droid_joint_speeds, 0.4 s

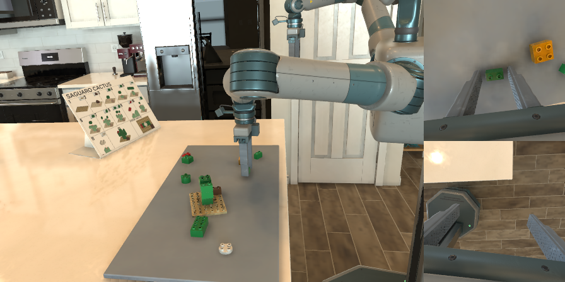R joints -12 127 23 116 -54 81 -145, 447 -404 277, 0 0 -100, 0 -100 0, 128. L joints 108 43 -118 122 -86 70 79, 509 211 32, 0 0 -100, 8 -100 0, 49. Torso joints 711. Base. Camera 199 1246 537, 36 -87 -35, -93 -36 -7

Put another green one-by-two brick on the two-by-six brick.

[0.00, 0.00, 0.00, 0.00, 0.00, 0.00, 0.00, 0.00, 0.00, 0.00, 0.00, 0.00, 0.01, 0.01, 0.00, 1.00, 0.000, 0.000, 0.000, 0.000]
